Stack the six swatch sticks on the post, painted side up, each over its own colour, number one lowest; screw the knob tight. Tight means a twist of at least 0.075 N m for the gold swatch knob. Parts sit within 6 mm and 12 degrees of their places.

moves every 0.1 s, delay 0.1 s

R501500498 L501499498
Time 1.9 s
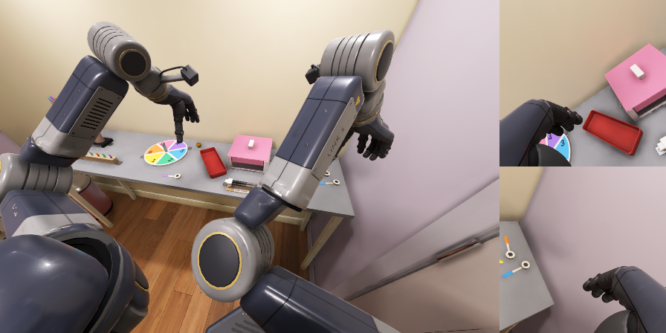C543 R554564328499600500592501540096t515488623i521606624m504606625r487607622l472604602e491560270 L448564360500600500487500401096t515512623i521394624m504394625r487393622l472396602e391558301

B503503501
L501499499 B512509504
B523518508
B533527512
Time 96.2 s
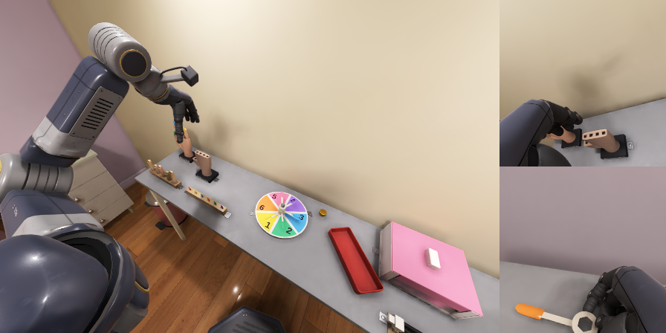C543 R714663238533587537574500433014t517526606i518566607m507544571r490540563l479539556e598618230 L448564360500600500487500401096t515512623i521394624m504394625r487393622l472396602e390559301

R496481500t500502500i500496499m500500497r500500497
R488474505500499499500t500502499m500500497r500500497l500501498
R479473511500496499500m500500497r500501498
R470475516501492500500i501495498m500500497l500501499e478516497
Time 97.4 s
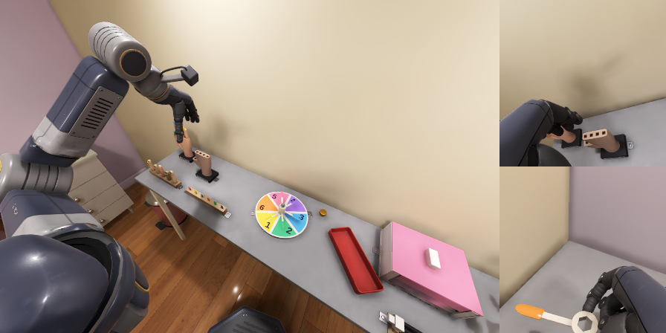C543 R672639262518586549594500466014t518527606i518566608m507545563r490542557l478541551e570633228 L448564360500600500487500401096t515512623i521394624m504394625r487393622l472396602e390558301

R455487527500486500500
R455487527501486500500
R455488528501486500500
R455489528501486500500
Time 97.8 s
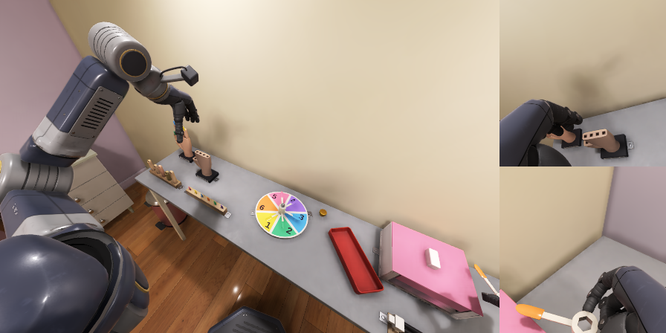C543 R652634274508585551599499486014t518527606i518566608m507545563r490543556l478541551e561635227 L448564360500600500487500401096t515512623i521394624m504394625r487393622l472396602e390558301

R455490527500486501500
R455491527500486501500
R456493528501487501500
R455494528501487500500
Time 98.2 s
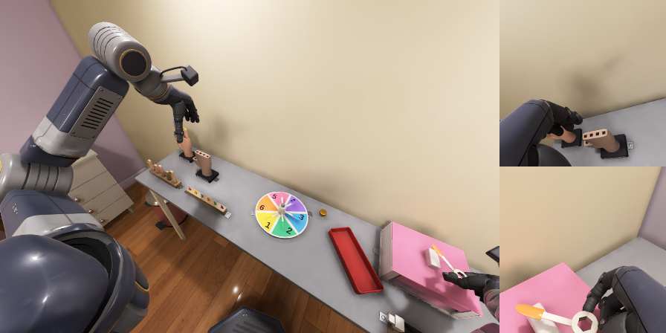C543 R632630286497585552600500506014t518527606i518566608m507545563r490543556l478541551e554635225 L448564360500600500487500401096t515512623i521394624m504394625r487393622l472396602e390558301

R455495527500487500500t500505498i501492497
R455496527500487500500t500504498i501493497
R455497528500487501500t500505498i501492497
R455498528500487501500i501491496
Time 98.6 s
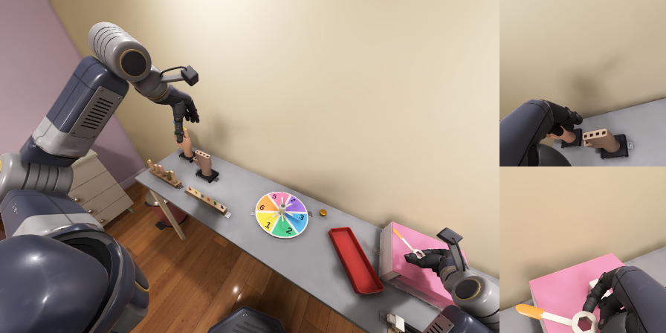C543 R611628298487586550597500525014t518527606i518566608m507545563r490543556l478541551e550636223 L448564360500600500487500401096t515512623i521394624m504394625r487393622l472396602e390558301

R455499528500488500500t500506498
R455501528500488500500
R455502528500488500500
R455503528500488500500
